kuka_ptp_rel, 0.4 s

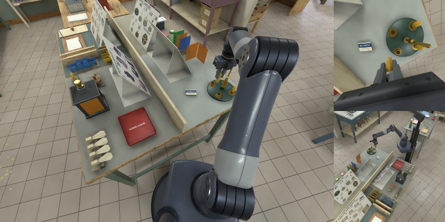R joints 0 52 52 1 76 -25, 645 0 1049, -1 1 -100, 42 -91 -1, 19. Torso joints 578. Base. Camera 10 168 1590, 53 11 -84, 21 -98 0

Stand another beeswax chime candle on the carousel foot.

PTP_REL {A1 0.17, A2 17.89, A3 -24.04, A4 -0.01, A5 6.12, A6 -0.10}
GRIP(15.0)
